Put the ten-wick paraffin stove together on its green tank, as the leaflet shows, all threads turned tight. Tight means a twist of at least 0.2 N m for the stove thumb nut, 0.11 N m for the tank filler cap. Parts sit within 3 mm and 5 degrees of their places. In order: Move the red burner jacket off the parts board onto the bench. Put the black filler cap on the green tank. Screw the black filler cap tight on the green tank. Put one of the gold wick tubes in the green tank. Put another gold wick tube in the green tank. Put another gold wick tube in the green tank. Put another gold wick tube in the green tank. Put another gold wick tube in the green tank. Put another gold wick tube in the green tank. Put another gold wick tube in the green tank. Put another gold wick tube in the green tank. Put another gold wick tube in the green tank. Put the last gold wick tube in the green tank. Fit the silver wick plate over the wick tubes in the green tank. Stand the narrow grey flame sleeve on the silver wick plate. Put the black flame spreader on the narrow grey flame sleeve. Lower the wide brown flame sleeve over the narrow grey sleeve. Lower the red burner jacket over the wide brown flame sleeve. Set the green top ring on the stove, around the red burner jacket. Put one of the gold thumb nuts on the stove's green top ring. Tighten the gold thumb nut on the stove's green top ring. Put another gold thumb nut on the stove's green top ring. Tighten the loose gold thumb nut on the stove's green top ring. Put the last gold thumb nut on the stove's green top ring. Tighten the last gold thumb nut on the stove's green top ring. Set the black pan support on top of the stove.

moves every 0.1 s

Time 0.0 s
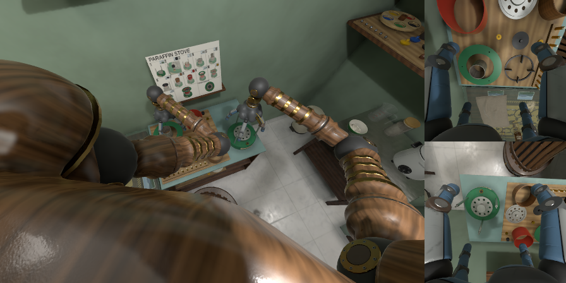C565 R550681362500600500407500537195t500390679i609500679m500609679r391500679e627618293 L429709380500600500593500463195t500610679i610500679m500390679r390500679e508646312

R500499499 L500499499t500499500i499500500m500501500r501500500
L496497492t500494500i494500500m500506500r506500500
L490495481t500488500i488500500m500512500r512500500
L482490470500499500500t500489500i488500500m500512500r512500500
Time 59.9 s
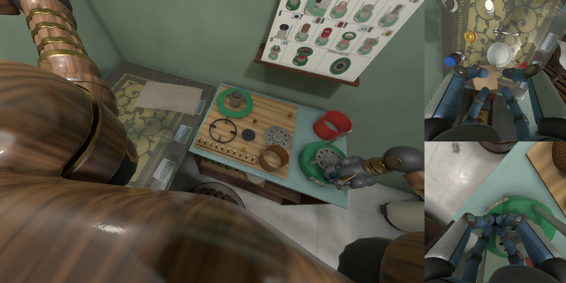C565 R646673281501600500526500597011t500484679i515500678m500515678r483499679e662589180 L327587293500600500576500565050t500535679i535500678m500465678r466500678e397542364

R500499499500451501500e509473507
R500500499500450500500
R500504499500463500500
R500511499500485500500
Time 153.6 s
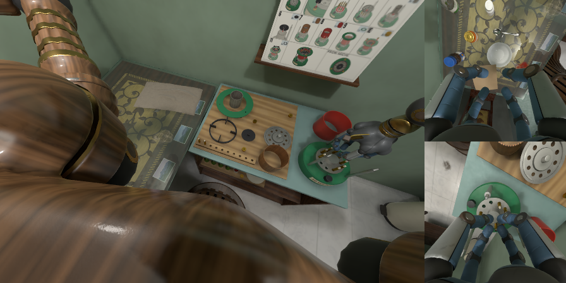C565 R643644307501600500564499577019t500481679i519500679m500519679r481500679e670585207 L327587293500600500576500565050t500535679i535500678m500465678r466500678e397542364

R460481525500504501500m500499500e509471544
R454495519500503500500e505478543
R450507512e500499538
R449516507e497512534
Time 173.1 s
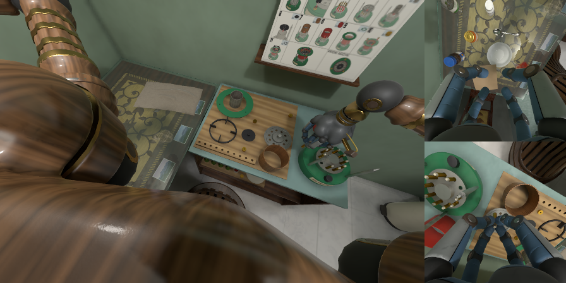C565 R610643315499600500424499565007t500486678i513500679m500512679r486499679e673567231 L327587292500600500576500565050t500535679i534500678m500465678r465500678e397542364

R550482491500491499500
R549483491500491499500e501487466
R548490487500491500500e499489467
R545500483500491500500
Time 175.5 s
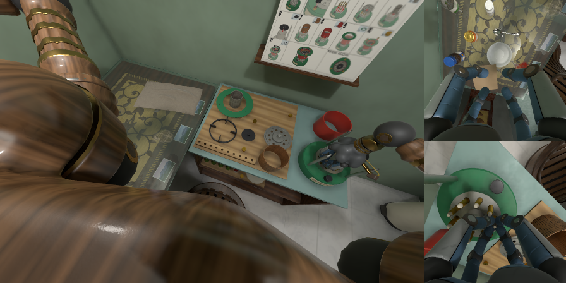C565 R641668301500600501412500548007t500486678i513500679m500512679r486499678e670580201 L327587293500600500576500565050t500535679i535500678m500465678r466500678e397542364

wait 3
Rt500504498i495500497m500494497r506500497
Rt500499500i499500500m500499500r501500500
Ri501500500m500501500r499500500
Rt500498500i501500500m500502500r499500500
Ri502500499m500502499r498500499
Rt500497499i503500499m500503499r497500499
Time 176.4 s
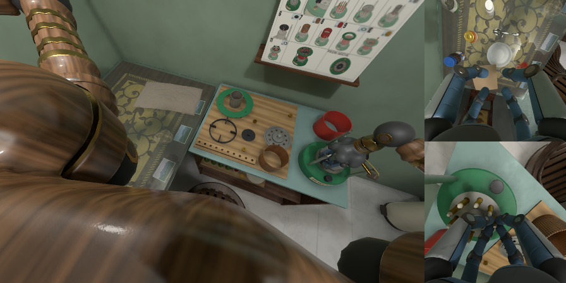C565 R641668301500600501412500548012t500483678i515500679m500515678r484499679e670580201 L327587293500600500576500565050t500535679i535500678m500465678r465500678e397542364

Rt500492500i510500500m500510500r491500500
Rt500492500i510500500m500511500r491501500
Rt500494501m500508501
Rm500504501
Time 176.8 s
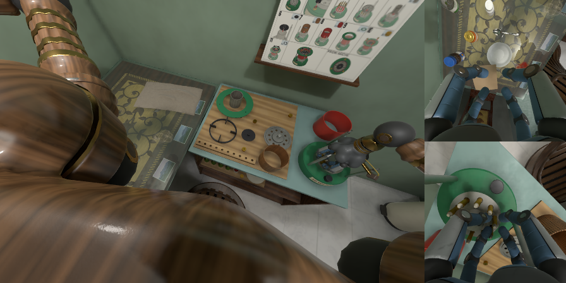C565 R641668301500600501412500548030t500475679i524500678m500525678r475500678e670580201 L327587293500600500576500565050t500535679i535500678m500465678r466500678e397542364

R500493499
R501481500e503485501
R503469507e504481509
R505463519e506479519
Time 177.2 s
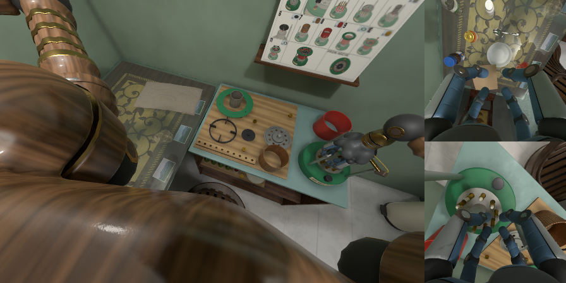C565 R642658303500600501412500548031t500474679i525500678m500525679r475500678e671575202 L327587293500600500576500565050t500535679i535500678m500465678r465500678e397542364

R505464530
R501470538
R492488538
R481512533
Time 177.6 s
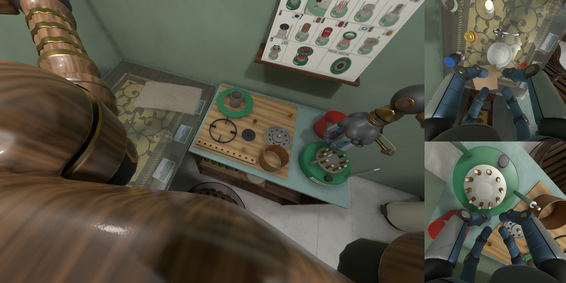C565 R641649319500600500412500548031t500474679i525500678m500525679r475500678e673569218 L327586293500600500576500565050t500535679i535500678m500465678r466500678e397541364

R473528527
R469532524e496519538
R465528523
R461522523
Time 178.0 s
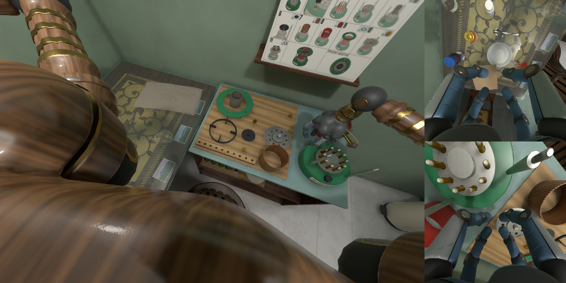C565 R627663330500600500413500548031t500474679i525500678m500525679r475500678e672578235 L327587292500600500576500565050t500535679i535500678m500465678r465500678e397542364

R459519523
R459518523500499500500
R461521522e486516541
R465527520501499500500e485516537
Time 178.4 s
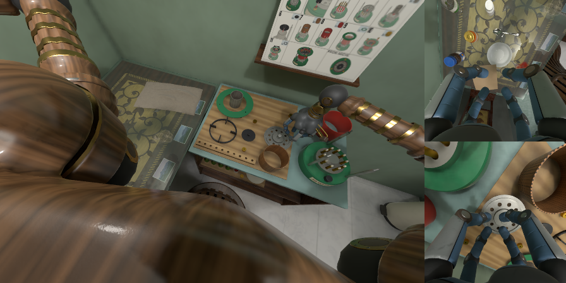C565 R609672341500600499412500548031t500474679i525500678m500525679r475500678e667586253 L327587292500600500576500565050t500535679i535500678m500465678r466500678e397542364

R472527516501499500500
R480522511
R489514505
hold
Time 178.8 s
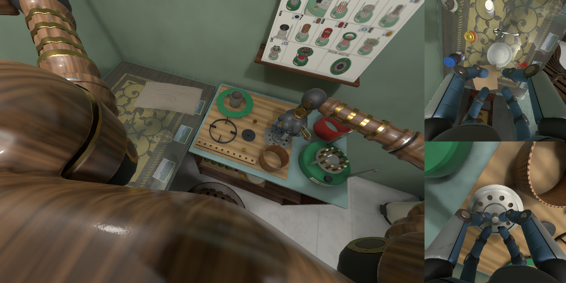C565 R602681345500600499412500547031t500474679i525500678m500525679r475500678e662592262 L327587292500600500576500565050t500535679i535500678m500465678r466500678e397541363

R500500499
hold
hold
hold
R501506498
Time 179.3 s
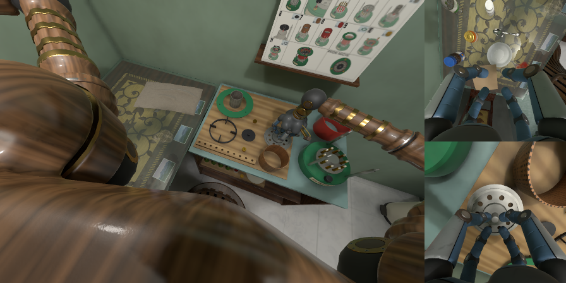C565 R601681346500600500412500547031t500474679i525500678m500525679r475500678e662592262 L327587292500600500576500565050t500535679i535500678m500465678r465500678e397542364

R501511498500499500500
R500512499
R500510499
R501506499
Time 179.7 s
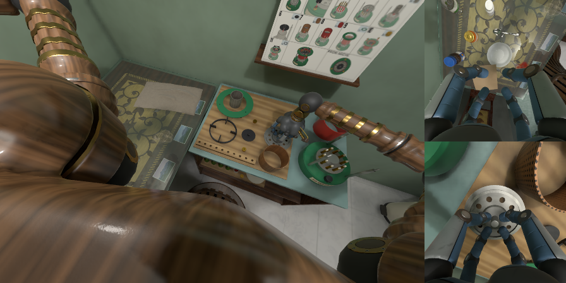C565 R601686345500600500411500546031t500474679i525500678m500525679r475500678e661595262 L327587292500600500576500565050t500535679i535500678m500465678r466500678e397542364

R501502499
hold
hold
Rt500503500i498500501m500497500r502500501
Rt500505500i496500501m500495500r504500501
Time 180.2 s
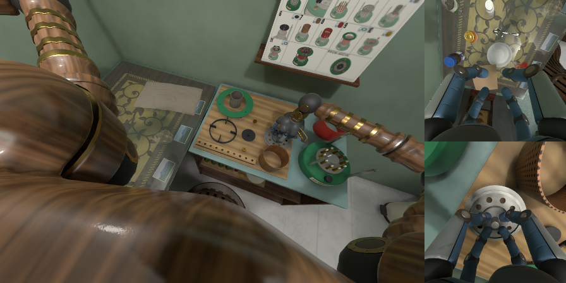C565 R602686345500600500411500546031t500474679i525500678m500525679r475500678e661595262 L327587292500600500576500565050t500535679i535500678m500465678r465500678e397542364

Rt500505500i495500500m500495500
Rt500505500i494500500m500494500r506500500
Rt500505500i494500500m500494500r506500500
Rt500505500i494500500m500494500r506500500
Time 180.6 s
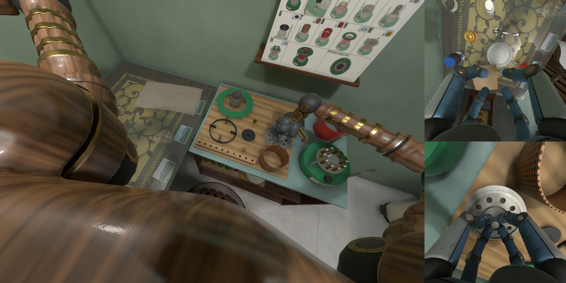C565 R602686345500600500411500546019t500480679i520500679m500519679r480500680e661595262 L327587292500600500576500565050t500535679i535500678m500465678r465500678e397542364

Rt500500499i493500499m500496499r507500499
Rt500504498i494500497m500494497r506500497
Rt500510494i486500491m500486491r514500491
Rt500516491i479500486m500479486r521500486
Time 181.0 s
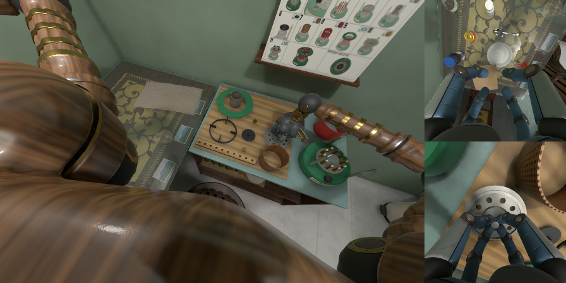C565 R602686345500600500411500546014t500482679i517500679m500516679r483500679e661595262 L327587292500600500576500565050t500535679i535500678m500465678r466500678e397542364

R501497498t500516491i477500486m500477486r523500486
R504486497
R509474495m500478487
R517463492e511476489
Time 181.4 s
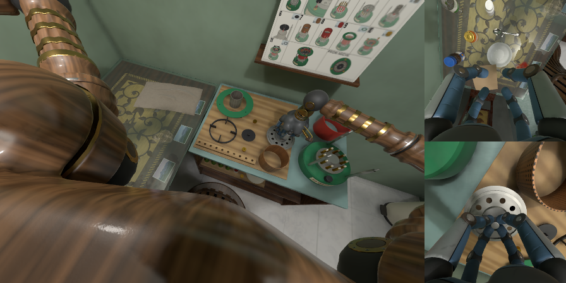C565 R604679344500600500411500546014t500483678i517500679m500516679r483500679e662592260 L327587292500600500576500565050t500535679i535500678m500465678r466500678e397541363

R523456488
R526453487
R526454487
R526454487e510471481
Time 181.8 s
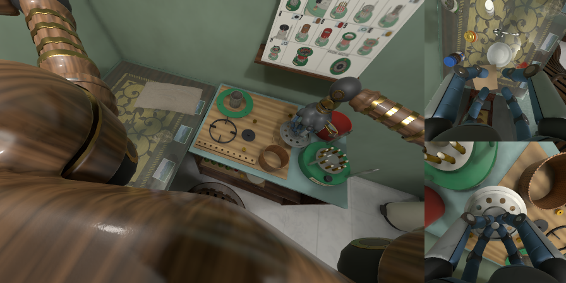C565 R615659339500600501411500546014t500483678i517500679m500516679r483500679e668581251 L327587292500600500576500565050t500535679i535500678m500465678r465500678e397542364

R527454487e509471480
R528454486e508472478
R529457484e507475475
R531462478499499500500e506477471
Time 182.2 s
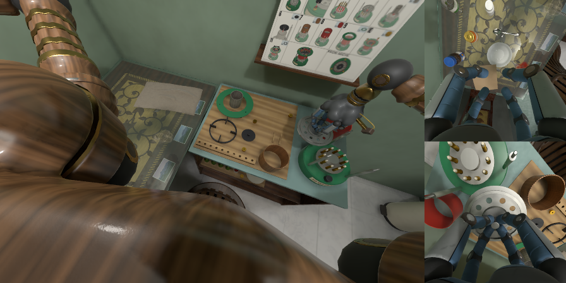C565 R627640332500600500411500546014t500483678i517500679m500516679r483500679e672568239 L327587292500600500576500565050t500535679i535500678m500465678r466500678e397542364

R533468473e505482466
R536475468e504487459
R536480465e502489456 Le502500501
R533480462e500490455
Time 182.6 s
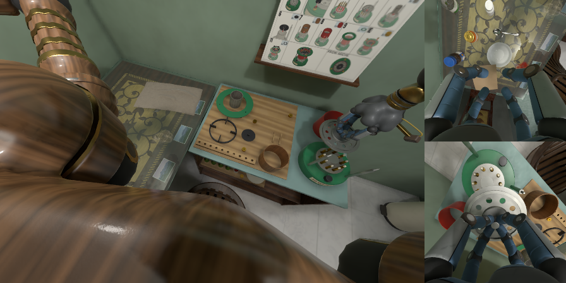C565 R642629318500600500411500545014t500483678i517500679m500516679r483500679e673562221 L327587292500600500576500565050t500535679i535500678m500465678r465500678e397542364

R528482462e498491457
R524504468e497502466
R521529475500499500500e497517473 Le502503501
R516539484e497521482
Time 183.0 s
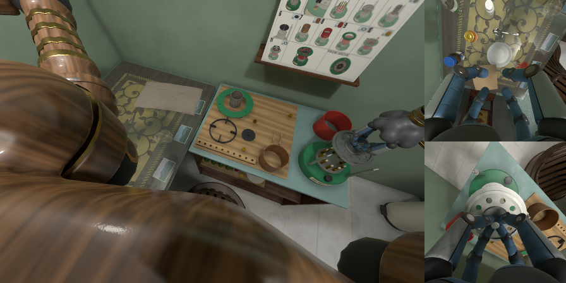C565 R653634306500600500410499545014t500483678i517500679m500516679r484500679e672563204 L327587293500600500576500565050t500535679i535500678m500465678r466500678e397541364

R509539491
R503536495
R500533497
R499528499
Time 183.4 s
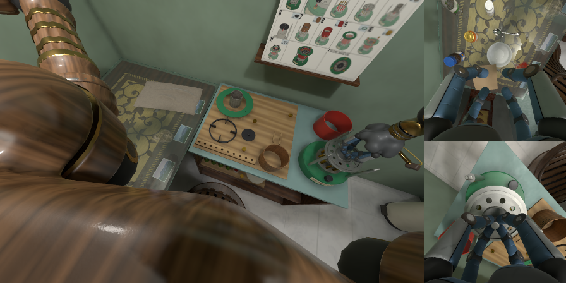C565 R654650304500600500410500544014t500483678i517500679m500516679r484500679e671572201 L327586293500600500576500565050t500535679i535500678m500465678r466500678e397541364

R499522499
R500512499
R500503499
hold
hold
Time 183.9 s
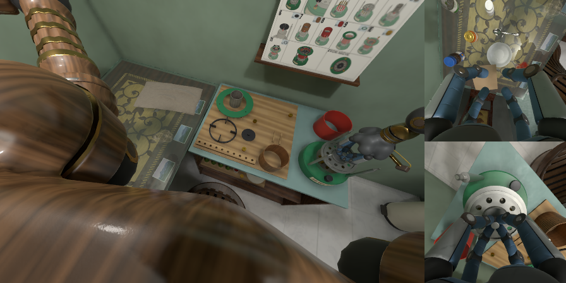C565 R654655304500600500410500545014t500483678i517500679m500516679r484500679e671576202 L327586293500600500576500565050t500535679i535500678m500465678r465500678e397541364

hold
R500505499499501499500e501498505
R501511500499502498500
R501512500
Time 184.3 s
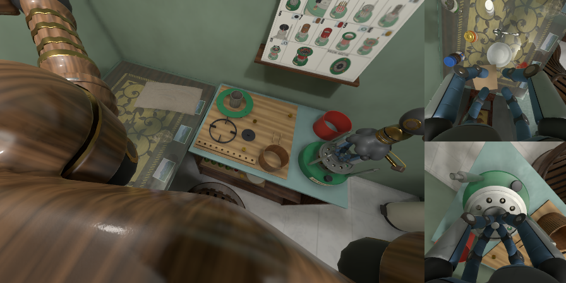C565 R654658305501600499411502546014t500483678i517500679m500516679r484500679e671577203 L327587293500600500576500565050t500535679i535500678m500465678r466500678e397542364

R500510499
R499508499
R499507499
R500504499
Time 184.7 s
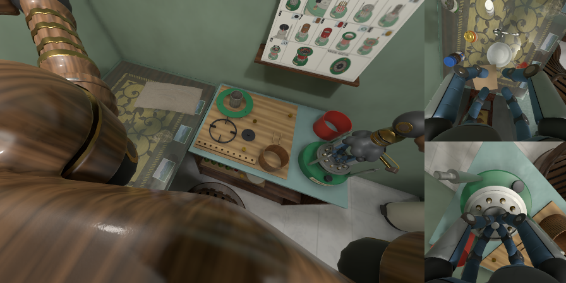C565 R654662305502600499411502546014t500483678i517500679m500516679r484500679e670579203 L327587293500600500576500565050t500535679i535500678m500465678r466500678e397542364

R500501499
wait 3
Rt500508496i488500494m500489494r512499494
Rt500499500i499500500m500499500r501500500
Ri501500500m500501500r499500500
Rt500499500i501500500m500501500r499500500
Rt500499499i502500499m500502499r498500499
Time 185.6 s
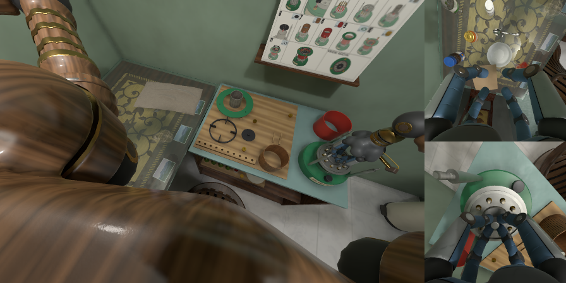C565 R654662305502600499411502546018t500481679i519500680m500518679r481500680e671579203 L327587293500600500576500565050t500535679i535500678m500465678r465500678e397542364

Rt500498499i502500499m500503499r498500499
Rt500492499i508500499m500508499r492500499
Rt500493500i507500500m500507500r493500500
Rt500496501
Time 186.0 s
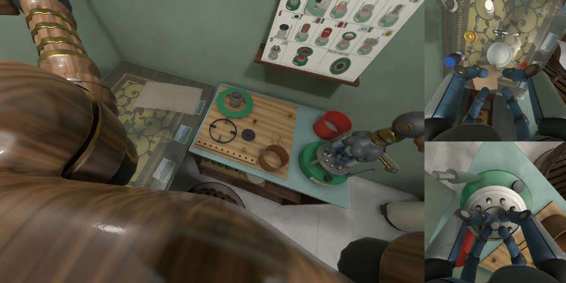C565 R654663305502600499411502546031t500474678i525500679m500525678r475500679e670579203 L327587293500600500576500565050t500535679i535500678m500465678r465500678e397542364

Ri502500501m500502501
R500496499
R500491499
R500488499
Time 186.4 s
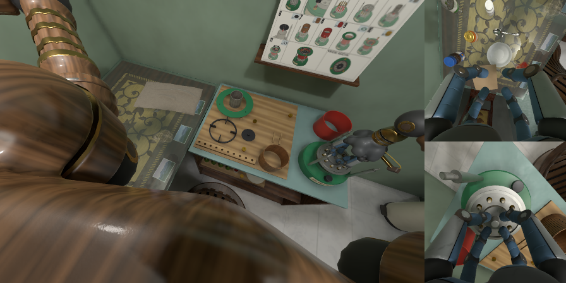C565 R654660305502600499411502546033t500474679i526500679m500526679r474500679e671579203 L327587293500600500576500565050t500535679i535500678m500465678r465500678e397542364

R500488499
R500491499r501500500
R500496499
hold
hold
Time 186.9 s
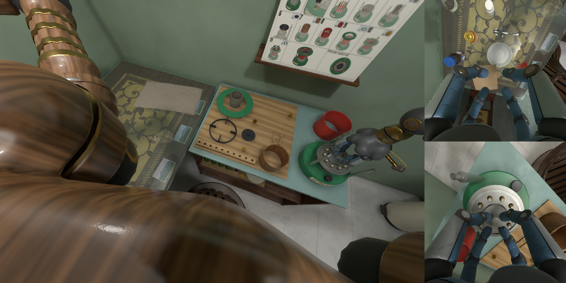C565 R654657305502600499411502546033t500474679i526500679m500526679r475500679e671577203 L327587293500600500576500565050t500535679i535500678m500465678r466500678e397542364

hold
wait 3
R493491507t500495500i505500500m500505500r494500500
R485482515t500489500i510500500m500511500r489500500
R477475524t500485500i515500500m500516500r484500500e505487533
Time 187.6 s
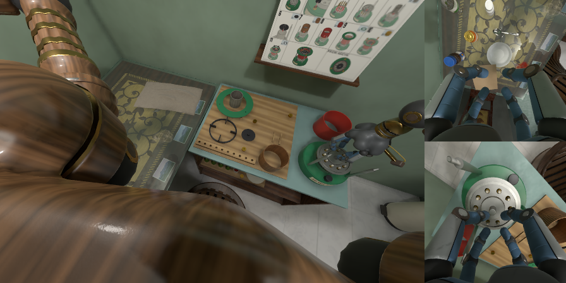C565 R650652309502600499411502546047t500466679i532500679m500532679r468500679e671576207 L327587293500600500576500565050t500535679i535500678m500465678r466500678e397542364

R471473530t500483500i518500500m500518500r482500500e505485542
R466479533t500483500i519500500m500519500r481500500e503490547
R463489534t500484500i517500500m500517500r483500500e500498550
R461499534r488500500e497505551
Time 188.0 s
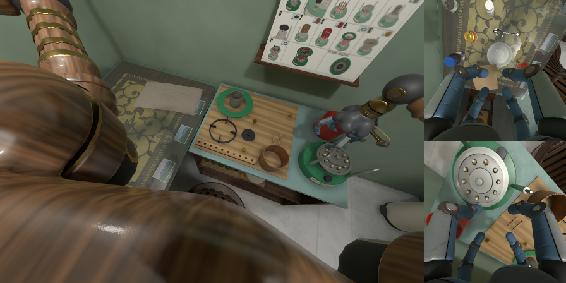C565 R635645324502600499411502546089t500445679i554500679m500554679r446500679e673571226 L327587293500600500576500565050t500535679i535500678m500465678r466500678e397542364

R460509533e494510551
R461513532e492510549
R460513532e489509550
R460511532
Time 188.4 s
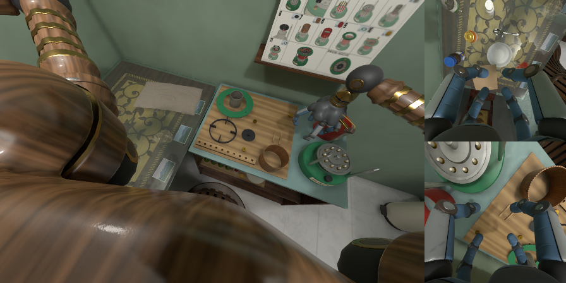C565 R617651339502600499411502546096t500442679i557500679m500557679r442500679e670575248 L327587292500600500576500565050t500535679i535500678m500465678r466500678e397542364

R459510532
R459509531
R459508531e479507547
R459506532e477505546
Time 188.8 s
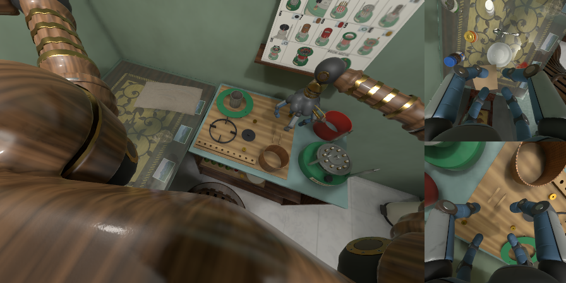C565 R599655354502600498411502546096t500442679i557500679m500557679r442500679e662579269 L327587292500600500576500565050t500535679i535500678m500465678r466500678e397542364

R459506532e474507545
R459507531501500501500e472507543
R459507531e470506541
R459506531e468505540
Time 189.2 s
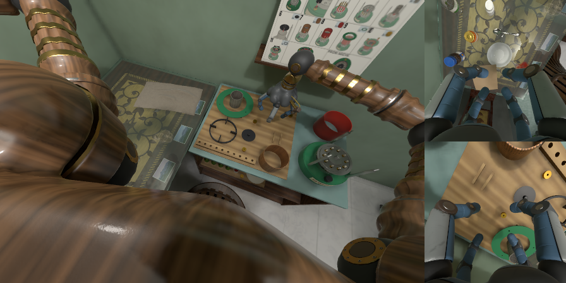C565 R581658368501600498411502546096t500442679i557500679m500557679r442500679e650581288 L327587292500600500576500565050t500535679i535500678m500465678r466500678e397542363

R459506531e466506538
R458506531e463506537
R459506532e461503536
R459506532e460503533
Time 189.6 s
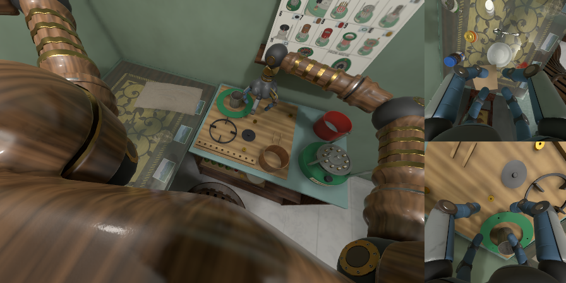C565 R565661381501600498411502546096t500442679i557500679m500557679r442500679e634583305 L328587292500600500576500565050t500535679i535500678m500465678r466500678e397541363

R459507532e458503531
R461508533e455504529
R466509536502501500500e453504527
R474511541e452504524
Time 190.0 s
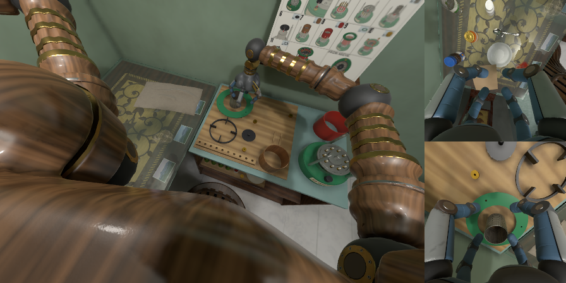C565 R548665397501600498412502547096t500442679i557500679m500557679r442500679e614584318 L328587292500600500576500565050t500535679i535500678m500465678r466500678e397541363

R482513543502500501500e452505521
R489512535e460505515
R495509523e472501510
R499504511e485501505
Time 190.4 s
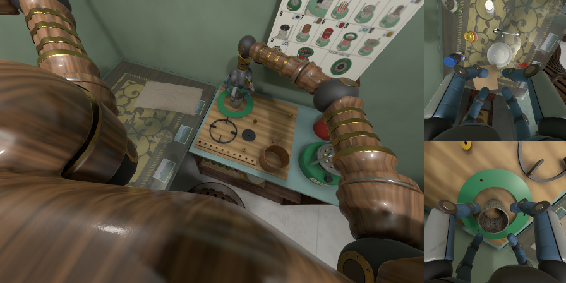C566 R541671412501600498412501547096t500442679i557500679m500557679r442500679e597585325 L328587292500600500576500565050t500535679i535500678m500465678r465500678e398541363

hold
R502499499
hold
hold
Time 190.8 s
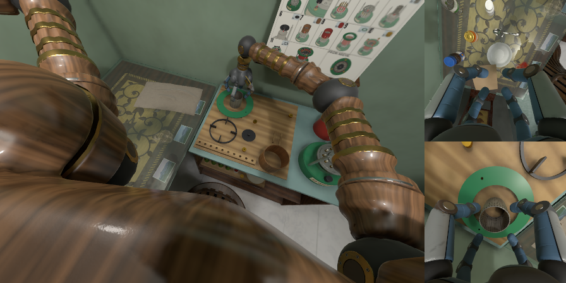C565 R541671413501600500412501547096t500442679i557500679m500557679r442500679e596586325 L328587292500600500576500565050t500535679i534500678m500465678r465500678e397541363

hold
R502504499
R503510498
R502512498
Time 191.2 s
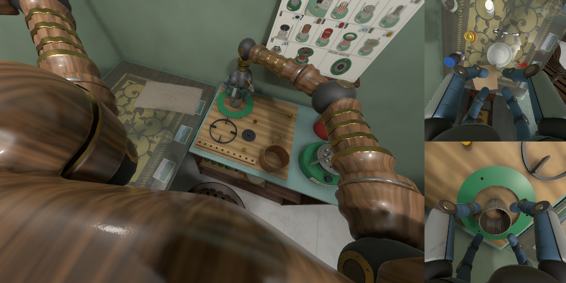C565 R542674413501600500412501547096t500442679i557500679m500557679r442500679e597587325 L328587292500600500576500565050t500535679i535500678m500465678r465500678e397541363

R501510499
R501505499501500500500
hold
hold
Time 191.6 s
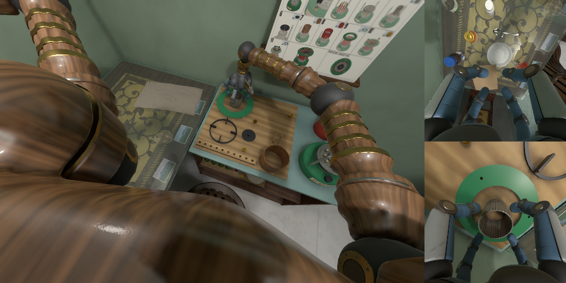C565 R542676413500600500412500547096t500442679i557500679m500557679r442500679e596589325 L328587292500600500576500565050t500535679i535500678m500465678r466500678e397541363

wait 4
R500498498
hold
hold
hold
Rt500506500i494500500m500495500r505500500
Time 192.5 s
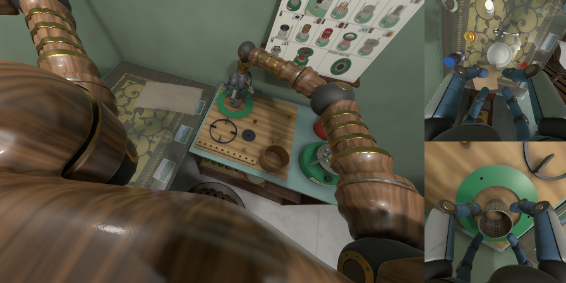C565 R542676413501600500412500547096t500442679i557500679m500557679r442500679e597589325 L328587292500600500576500565050t500535679i535500678m500465678r466500678e397541363

hold
Rt500506500i494500500m500495500r505500500
Rt500506500i494500500m500495500r505500500
Rt500506500i494500500m500495500r505500500
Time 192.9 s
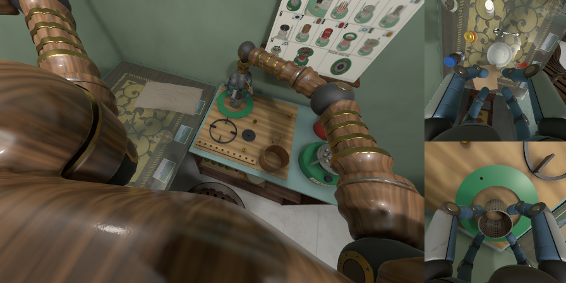C565 R542676413501600500412500547082t500450679i550500679m500552679r448500679e596589325 L328587292500600500576500565050t500535679i535500678m500465678r466500678e397541363

Rt500506500i494500500m500495500r505500500
Rt500506500i494500500m500495500r505500500
Rt500501499i499500499m499500500r501500500
Rt500505498i493500497m500494498r505500498
Rt500509496i487500495m500488496r511500496
Rt500512496i483500494m501483494r516500495
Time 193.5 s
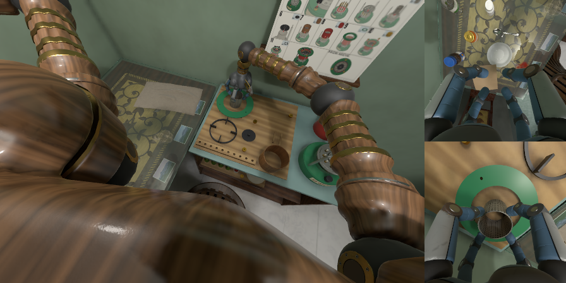C566 R542676413500600500412500547074t500455679i546500679m500548679r452500678e596589325 L328587292500600500576500565050t500535679i535500678m500465678r465500678e397541363

Ri484500495m501484495
R502494495
R505484488r514500496
R509477477e526490493
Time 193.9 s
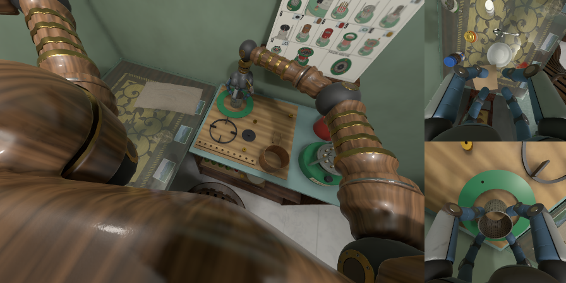C566 R543672409501600501412500547074t500455679i546500679m500548678r453500678e600588323 L328587292500600500576500565050t500535679i535500678m500465678r466500678e397541363

R514475465
R520476458
R526479457
R532482460e541495476
